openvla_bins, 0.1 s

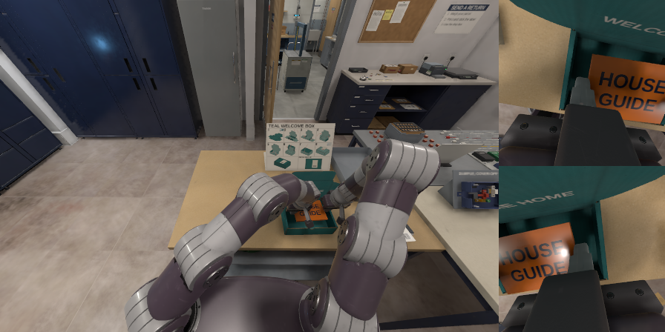R 353 196 767, 1 50 86, 100 -4 1, 0. L 197 205 760, -2 52 86, 100 -2 3, 0. Base. Camera 1644, 0 -72 -69

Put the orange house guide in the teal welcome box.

128 128 130 128 128 128 0 128 129 129 128 128 128 0 128 128 128
